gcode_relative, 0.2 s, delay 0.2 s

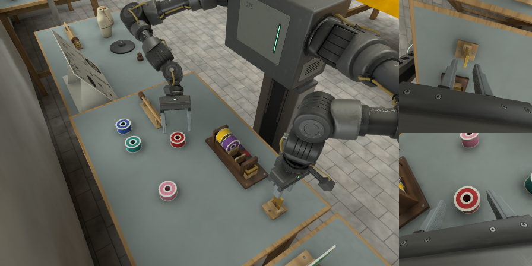R 471 -14 52, 38 67 -63, 87 -50 0, 80. L 381 405 117, -1 -1 -100, 100 -6 -1, 30. Camera 796 590 795, -38 -54 -75, -82 58 0

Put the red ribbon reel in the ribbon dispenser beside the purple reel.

T1 G91 G1 X2.1 Y2.5 Z-7.0 A0.0 B0.0 C0.0 S68.0
